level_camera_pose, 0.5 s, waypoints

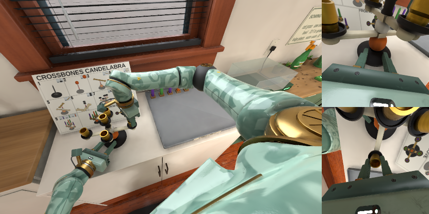R -135 442 313, -1 100 -1, -64 0 77, 28. L -244 525 251, 27 30 91, 96 0 -29, 41. Base. Head -37 48. Camera 551, 0 74 67, 100 0 0
R466610328499600499436500577028 L439631313527530591596500471041 B500500500 E500500

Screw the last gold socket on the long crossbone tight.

R466611329499600499520501598000 L439633313528532591596500471040 B501500500
